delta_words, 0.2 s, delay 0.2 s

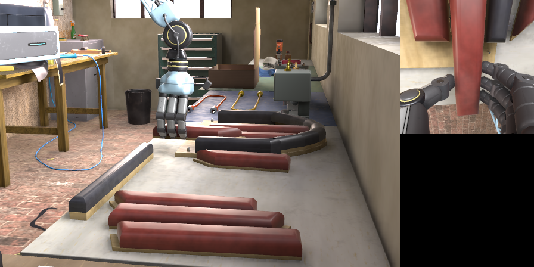R -73 327 1520, -3 100 -5, -21 -6 -98, 39, tips 0 -32 174, 30 29 177, 0 31 177, -30 32 177. Camera 394, 0 22 98, 100 0 0

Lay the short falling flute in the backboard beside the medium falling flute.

R down 29 tipaway 0 close 15t500526491i500487497m500485496r500482495
